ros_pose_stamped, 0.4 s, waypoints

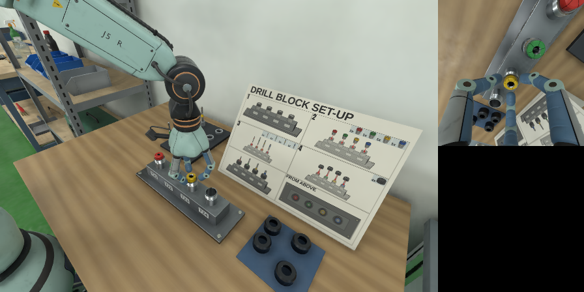R 358 -211 101, -1 0 -100, 100 3 -1, 36, tips 0 -26 146, 23 13 146, -22 12 146. Base. Camera 107 -513 481, 62 51 -59, 65 -76 1
pose: {position: {x: 0.3579, y: -0.2113, z: 0.1012}, orientation: {x: -0.696, y: -0.718, z: 0.001, w: 0.004}}
gripper: {position: 0.0356}
thumb: {thumb_x: 0.0000, thumb_y: -0.0259, thumb_z: 0.1462}
index: {index_x: 0.0227, index_y: 0.0130, index_z: 0.1463}
middle: {middle_x: -0.0220, middle_y: 0.0125, middle_z: 0.1464}
base: {forward: 0.0000, left: 0.0000, turn_left: 0.000}

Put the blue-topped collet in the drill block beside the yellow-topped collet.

pose: {position: {x: 0.3892, y: -0.1780, z: 0.1269}, orientation: {x: -0.696, y: -0.718, z: 0.000, w: 0.002}}
gripper: {position: 0.0362}
thumb: {thumb_x: 0.0000, thumb_y: -0.0261, thumb_z: 0.1462}
index: {index_x: 0.0230, index_y: 0.0129, index_z: 0.1462}
middle: {middle_x: -0.0224, middle_y: 0.0130, middle_z: 0.1457}
base: {forward: 0.0002, left: 0.0002, turn_left: 0.000}
